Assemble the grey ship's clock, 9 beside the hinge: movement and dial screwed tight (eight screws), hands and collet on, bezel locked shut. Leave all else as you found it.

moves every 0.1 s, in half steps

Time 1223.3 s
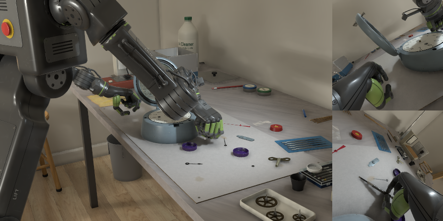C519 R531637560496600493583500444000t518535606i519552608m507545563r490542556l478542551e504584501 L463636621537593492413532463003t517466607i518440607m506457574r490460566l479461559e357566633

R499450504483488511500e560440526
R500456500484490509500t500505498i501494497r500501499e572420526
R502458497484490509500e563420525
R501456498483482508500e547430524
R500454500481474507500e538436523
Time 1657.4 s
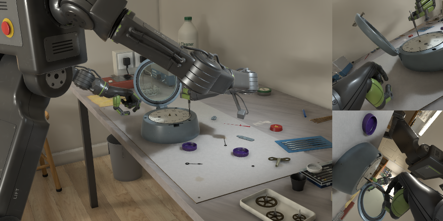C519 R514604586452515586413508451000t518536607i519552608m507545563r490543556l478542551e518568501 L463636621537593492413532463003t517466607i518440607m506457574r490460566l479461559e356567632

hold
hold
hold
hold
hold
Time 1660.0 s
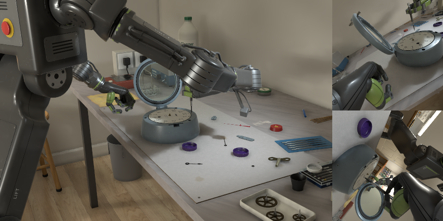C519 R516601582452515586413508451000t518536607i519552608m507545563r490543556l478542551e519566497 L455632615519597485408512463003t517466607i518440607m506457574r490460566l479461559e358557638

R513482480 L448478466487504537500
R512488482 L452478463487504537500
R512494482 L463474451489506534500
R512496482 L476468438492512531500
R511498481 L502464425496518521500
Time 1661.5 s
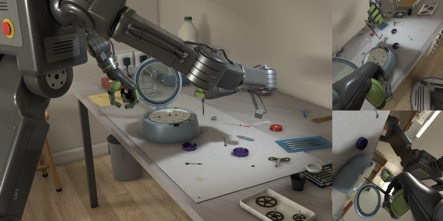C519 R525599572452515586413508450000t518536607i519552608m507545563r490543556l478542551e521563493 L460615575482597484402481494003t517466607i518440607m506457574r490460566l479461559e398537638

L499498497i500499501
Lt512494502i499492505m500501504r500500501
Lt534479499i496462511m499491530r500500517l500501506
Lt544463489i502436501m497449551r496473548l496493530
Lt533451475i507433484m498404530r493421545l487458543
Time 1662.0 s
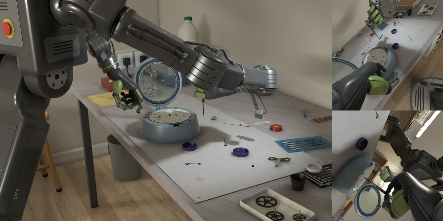C519 R525599571452515586413508451000t518536607i519552608m507545563r490543556l478542551e521563493 L460615575482597484402481494018t559439603i517387616m504427622r488448605l480458582e399537638

Lt507450468i510458479m500408498r493403513l478425522
Lt491465476i507483487r497427482l486428494
Lt491484487r500479489l495468489
Lt495498500i502503503m500501501r500498498l500491493
Lt496508510i503510509m500548519r501524513l501507505
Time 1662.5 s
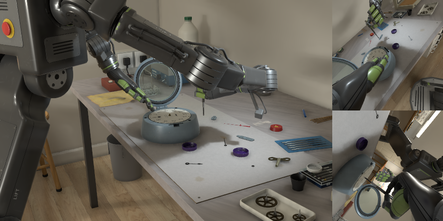C519 R525599571452515586413508451000t518536607i519552608m507545563r490543556l478542551e521563493 L460615575482597484402481494024t558398575i527361601m505357612r483365607l459384592e399537638

Lt490515517i503522517m500596498r505575508l507540512
Lt481520516i502525517m501593455r507595468l516574491
Lt479515511m501552442r505567444l516565460
Lt485509503i500509505r502522453l516530453
Lt494503501i500505502m500501489l505504475
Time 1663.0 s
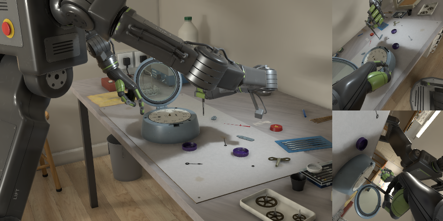C519 R525599571452515586413508451000t518536607i519552608m507545563r490543556l478542551e521563493 L460615575482597484402481494000t533420594i529388620m505461570r490464565l478463560e399537638

Lt499503500m500500494
L503498502500502500500m500499495r500499495l500500496
L537502513503510499500r500500498l500500498
L573506524507518497500r500500498l500500498e548478479
L589508528506520494500r500499498l500500499e558476471
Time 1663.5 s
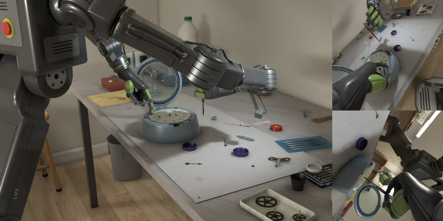C519 R525599571452515586413508451000t518536607i519552608m507545563r490543556l478542551e521563493 L471616578482598488402482502000t533422594i529390621m505460564r490463560l478463555e404534635

L592508528506520494500r500499498e554482469
L591508529506520494500
L589506528506522494500
L591506529506522494500e548528457
L585506528506520494500e531554461
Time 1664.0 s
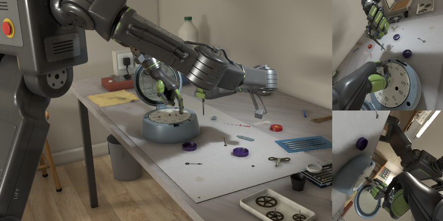C519 R525599571452515586413508451000t518536607i519552608m507545563r490543556l478542551e521563492 L497619586484599497403485521000t533422594i529390621m505460564r490462559l478463554e418534625

L549504516e518546473
hold
L496498502501502498500
hold
hold
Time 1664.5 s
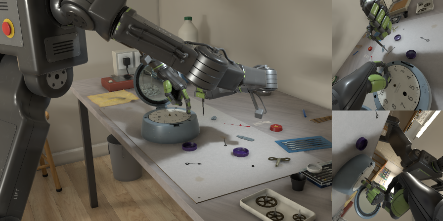C519 R525599571452515586413508451000t518536607i519552608m507545563r490543556l478542551e521563492 L501620588485599498404486524000t533422594i529390621m505460564r490462559l478463554e420540622

hold
hold
hold
hold
hold
hold
R496496499
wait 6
L502504501
L505508503e505522489
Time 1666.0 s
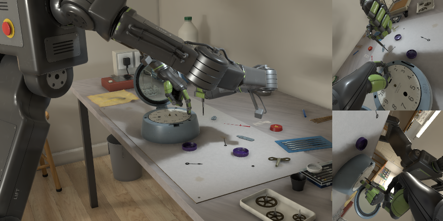C519 R525599571452515586413508451000t518536607i519552608m507545563r490543556l478542551e521563492 L502620588485599498404486524000t533422594i529390621m505460564r490462559l478463554e420540622

L503508502e501526491
Rt500511495 L500506500e500522493
Le499518494
L496500499
hold
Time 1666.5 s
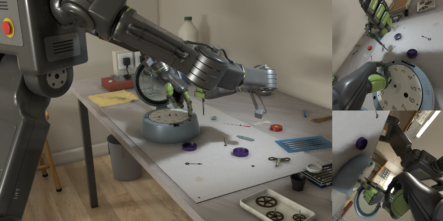C519 R525599571452515586413508451000t518536606i519552608m507545563r490543556l478542551e521563492 L502622589485599498404486524000t533422594i529390621m505460564r490462559l478463554e419545621

hold
hold
hold
hold
hold
L496496499
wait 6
L497498501e501512496
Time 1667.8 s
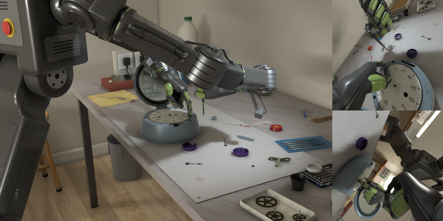C519 R525599571452515586413508451000t518536606i519552608m507545563r490543556l478542551e521563492 L502622589485599498404486524000t533422594i529390621m505460564r490462559l478463554e419545621

Le498518496
L494500501
L493498503e496514499
L493496503e496512499
hold
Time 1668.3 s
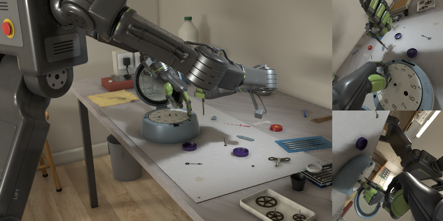C519 R525599571452515586413508451000t518536606i519552608m507545563r490543556l478542551e521563492 L501622589485599498404486524000t533422594i529390621m505460564r490462559l478463554e417548622

L496498499
hold
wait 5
L496498502
L493498503
hold
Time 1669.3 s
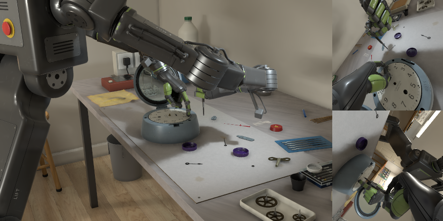C519 R525599571452515586413508451000t518536606i519552608m507545563r490543556l478542551e521563492 L501622590485599498404486524000t533422594i529390621m505460564r490462559l478463554e416549622

L493498503
L493496503i499501501
L493496503
Li499500500
Li500499500
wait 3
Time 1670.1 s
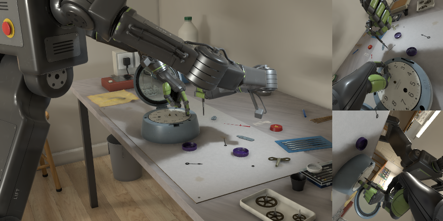C519 R525599571452515586413508451000t517536606i519552608m507545563r490543556l478542551e521563492 L500622590485599498404486524000t533422594i529390622m505460564r490462559l478463554e416548623

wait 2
L501496496
L503494492
L507494490
L507498493e509510487
L503502495e503518488
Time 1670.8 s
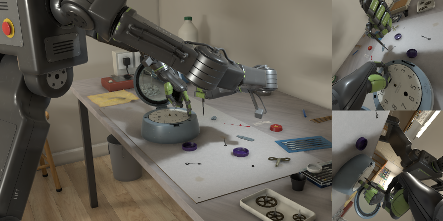C519 R525599571452515586413508451000t517536606i519552608m507545563r490543556l478542551e521563492 L502622589485599498404486524000t533422594i529390622m505460564r490462559l478463554e417549621

L499502497e501518491
L498502499e500516493
L496500499e499514494
Le501508496
hold
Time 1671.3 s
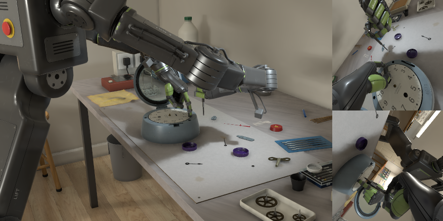C519 R525599571452515586413508451000t517536606i519552608m507545563r490543556l478542551e521563492 L502622588485599498404486524000t533422594i529390621m505460564r490462559l478463554e416553620

hold
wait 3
L494498501i501500499
L493498503
L493498503i500501500
L493498503
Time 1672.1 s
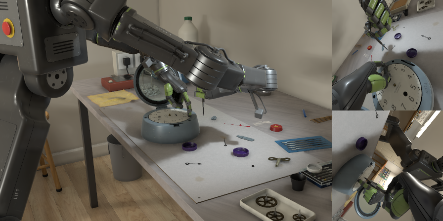C519 R525599572452515586413508451000t517536606i519552608m507545563r490543556l478542551e521563492 L502622589485599498404486524000t533422594i529390621m505460564r490462559l478463554e416553621

Li499502501
Li499501501
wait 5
L494500501
L492500502
L491498503
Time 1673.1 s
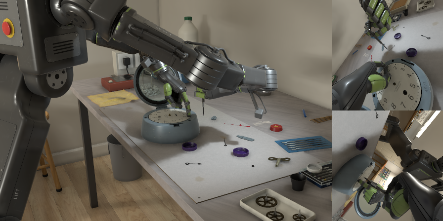C519 R525599571452515586413508451000t517536606i519552608m507545563r490543556l478542551e521563492 L501622589485599498404486524000t533422594i529389621m505460564r490462559l478463554e415553621

L492498504
L492498504
hold
L494498501i499503501
hold
Li498505501
hold
Li498507502
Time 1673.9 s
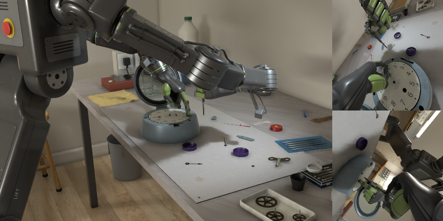C519 R525599571452515586413508451000t517536606i519552608m507545563r490543556l478542551e521563492 L500623590485599498404486524000t533422594i529387620m505460564r490462559l478463554e414553622

Li498505502
hold
Li498506502
hold
Li498506503
hold
Li498507503
L498498499i498509503
L503498495i498510503
L505498496
L503498499
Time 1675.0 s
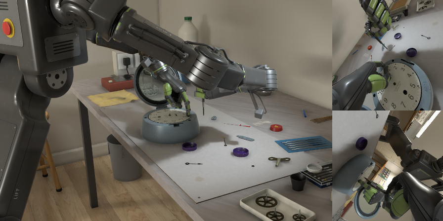C519 R525599571452515586413508451000t517536606i519552608m507545563r490543556l478542551e521563492 L501622589485599498404486524000t533422594i528392622m505460564r490462559l478463554e415553621

L501500503i499506502
L499500504
L497500505
L494500506i498503501
L492500504
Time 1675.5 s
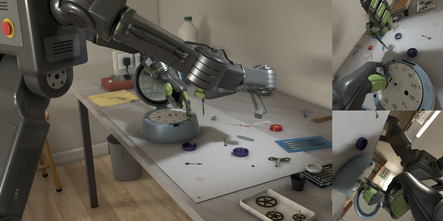C519 R525599571452515586413508451000t517536606i519552608m507545563r490543556l478542551e521563492 L502622590485599498404486524000t533422594i529393622m505460564r490462559l478463554e415553621

L492500504i498502501
hold
hold
Li497503501
L496500502502498501500
hold
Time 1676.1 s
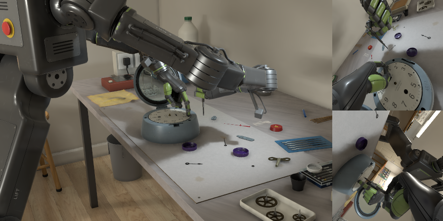C519 R525599571452515586413508451000t517536606i519552608m507545563r490543556l478542551e521563492 L501622590485599498404486524000t533422594i529391622m505460564r490462559l478463554e415553622

hold
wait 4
L494500501i497503501
L493500500
L494500498
L494498498
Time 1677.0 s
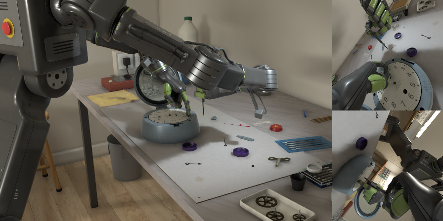C519 R525599572452515586413508451000t517536606i519552608m507545563r490543556l478542551e521563492 L501622590485599498404486524000t533422594i528389621m505460564r490462559l478463554e414553622

L492498497i499504502
L492500497
L493498496
L495496497i500504502
L495494497i501504502
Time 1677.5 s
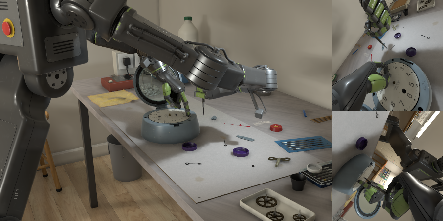C519 R525599572452515586413508451000t517536606i519552608m507545563r490543556l478542551e521563492 L500622589485599498404486523000t533422594i527389622m505460564r490462559l478463554e414553622

Li502504501
Li501504501
Li501500499
Li501498499
hold
hold
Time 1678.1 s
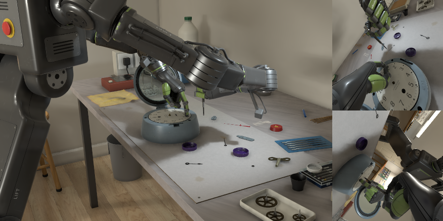C519 R525599571452515586413508451000t517536606i519552608m507545563r490543556l478542551e521563492 L500622589485599498404486524000t533422594i529391622m505460564r490462559l478463554e414553622

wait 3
L502496501
L506494502
L508494503
L508498503
L502502504
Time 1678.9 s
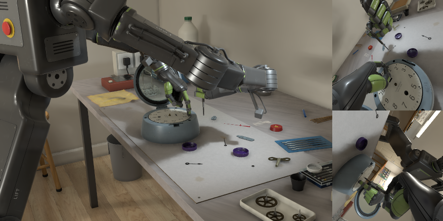C519 R525599571452515586413508451000t517536606i519552608m507545563r490543556l478542551e521563492 L502621590485599498404485524000t533422594i529391622m505460564r490462559l478463554e416552621

L499504502
L496502502
L493500503
L491500503i499500500
L492500502i499500500
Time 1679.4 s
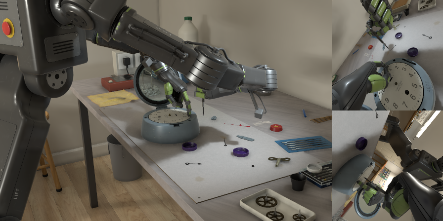C519 R525599571452515586413508451000t517536606i519552608m507545563r490543556l478542551e521563492 L501622591485599498404486524000t533422594i529390621m505460564r490462559l478463554e415553621

hold
L495498497
L493498496
L493500496
L495500497
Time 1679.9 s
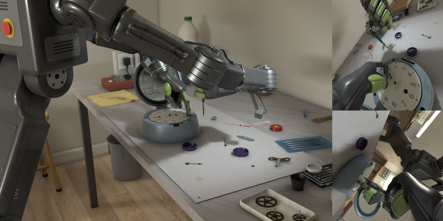C519 R525599572452515586413508451000t517536606i519552608m507545563r490543556l478542551e521563492 L501622590485599498404486523000t533422594i528389621m505460564r490462559l478463554e415553622

L493498496
L494498494
L493498496i501502501
L495496497i501503501
L494494498
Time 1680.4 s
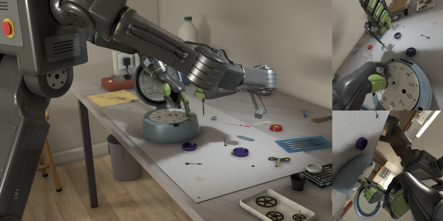C519 R525599571452515586413508451000t517536606i519552608m507545563r490543556l478542551e521563492 L500622589485599498404486524000t533422594i528388621m505460564r490462559l478463554e414553622

hold
hold
Li500499500
Rt501511496i504484484
hold
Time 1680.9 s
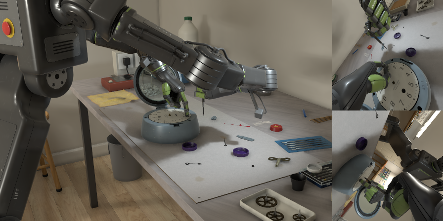C519 R525599571452515586413508451000t518536607i519552608m507545563r490543556l478542551e521563492 L500622589485599498404486524000t533422594i529390622m505460564r490462559l478463554e414553622

hold
hold
hold
L465478491499496502500
L433462482496488502500
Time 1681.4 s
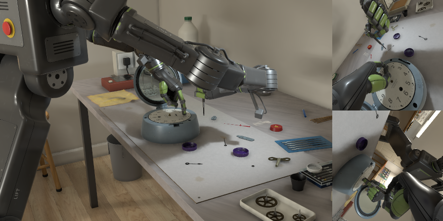C519 R525599571452515586413508451000t518536607i519552607m507545563r490543556l478542551e521563492 L495619588484599497403485521000t533422594i529390622m505460564r490462559l478463554e412552624

L413470476496482502500
L406484468495480504500e445500535
L405492463492478504500e448506528
R497498501 L405494466491476506500
R492498509500504500500 L403498476491476506500
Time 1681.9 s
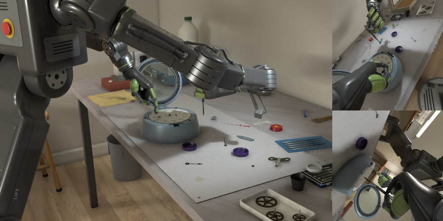C519 R525599572452515587413508451000t518536607i519552607m507545563r490543556l478542551e521563492 L470616579483598488402483502000t533422594i529390622m505460564r490462559l478463554e396553634

R483498518500508500500 L403502493494474506500
R479498520500508500500 L412512523494474506500
R479498520500508500500 L425522551494474506500
R479498520501510498500 L436528570495474504500
R481500518500510500500 L443530578495476504500e415490513
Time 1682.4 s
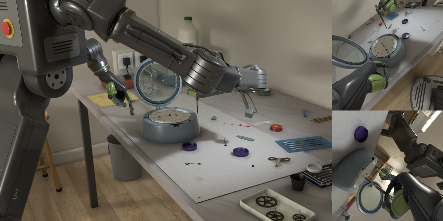C519 R520599578460515590410508458000t518536607i519552607m507545563r490543556l478542551e520564490 L449621590483596478405479479000t533422594i529390622m505460564r490462559l478463554e373557638

R482502519500508500500 L451532580496478499500e421486507
R481506521500508500500 L463534581498480492500
R479508520500510500500 L488532572502484482500
R479510520500510500500 L515526560508488474500
R482512519500508500500 L532522545511492469500
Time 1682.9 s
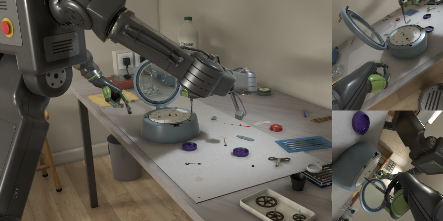C519 R516602584467515593406508466000t518536607i519552607m507545563r490543556l478542551e518566488 L447630610501598478407493464000t533422594i529390622m505460564r490462559l478463554e356557638

R482514519500508500500 L540518537513496466500
R488508511 L544518532513498466500
L545518530513498466500
L547516531513498466500
L543516526511498469500
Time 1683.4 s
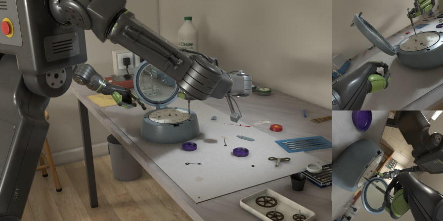C519 R514604586470515594405508469000t518536607i519552607m507545563r490543556l478542551e517568488 L461635619531594490410525464000t533422594i529390622m505460564r490462559l478463554e353569630

L525510517506498480500
hold
hold
hold
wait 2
L501498498
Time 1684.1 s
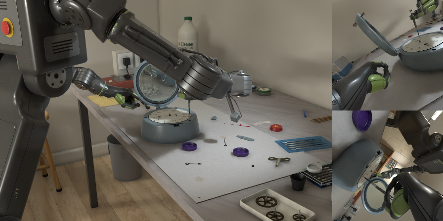C519 R514604586470515594405508469000t518536607i519552607m507545563r490543556l478542551e517568488 L463636621537593491412531463000t533422594i529390622m505460564r490462559l478463554e352573627

R498498499
hold
hold
R497498501
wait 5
Rt501512495i504485486
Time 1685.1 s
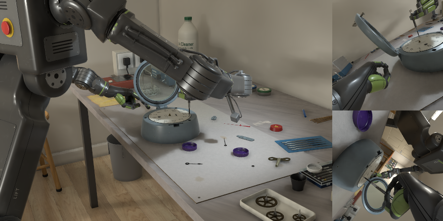C519 R515604586470515594405508469000t518536607i519552607m507545563r490543556l478542551e517568489 L463636621537593491412531463000t533422594i529390622m505460564r490462559l478463554e353573626

hold
hold
R498498499
R498500499
hold
hold
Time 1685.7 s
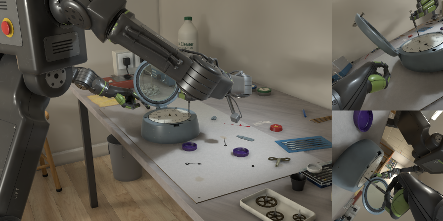C519 R515604586470515594405508469000t518536607i519552607m507545563r490543556l478542551e517568489 L463636621537593491412531463000t533422594i529390622m505460564r490462559l478463554e353573626

R497500501
hold
hold
hold
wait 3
R498496499
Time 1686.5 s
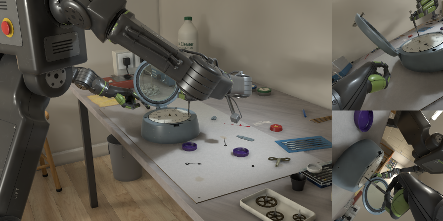C519 R515604586470515594405508469000t518536607i519552607m507545563r490543556l478542551e517568489 L463636621537593491412531463000t533422594i529390622m505460564r490462559l478463554e353573626

R498494499
R498494499
R500494500
R500496500
R498498499
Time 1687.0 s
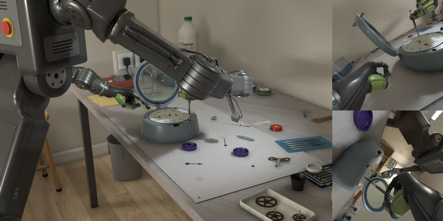C519 R515604586470515594405508469000t518536607i519552607m507545563r490543556l478542551e517568489 L463636621537593491412531463000t533422594i529390622m505460564r490462559l478463554e353573626

R498500499
R498500499
hold
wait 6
R497500501
hold
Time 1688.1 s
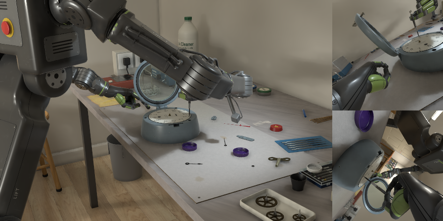C519 R515604586470515594405508469000t518536607i519552607m507545563r490543556l478542551e517568489 L463636621537593491412531463000t533422594i529390622m505460564r490462559l478463554e353573626

hold
L498498499
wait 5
R497500498500496500500
R497500498500494500500
R497500498501502498500
R497500498499510497500
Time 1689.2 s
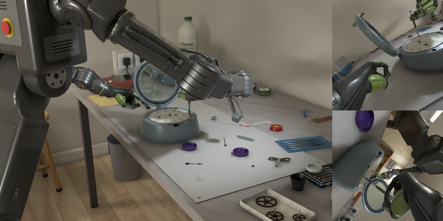C519 R515604586469515594406508468000t518536607i519552607m507545563r490543556l478542551e517568490 L463636621537593491412531463000t533422594i529390622m505460564r490462559l478463554e353574626

R497500498498510499500
R498500499500506500500
R498500499
hold
hold
hold
